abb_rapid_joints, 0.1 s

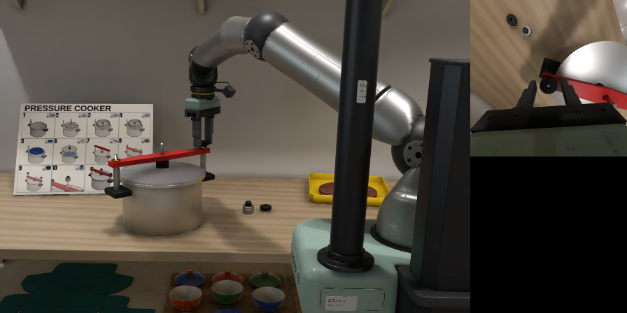R joints -57 57 -40 58 34 75 141, 562 423 207, 0 0 -100, -88 48 0, 46. Torso joints 580. Base. Camera -830 323 498, 97 1 -23, 1 -100 2
MoveAbsJ [-57.2,56.9,-40.2,58.4,33.9,75.0,141.1], vmax, fine, tool0;
g_MoveTo 46.0;
Set_torso [579.8];
Set_base [0.0,0.0,0.0];

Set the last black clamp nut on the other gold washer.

MoveAbsJ [-56.3,54.5,-39.4,57.8,31.9,77.1,135.0], vmax, fine, tool0;
Set_base [-0.1,0.0,0.0];
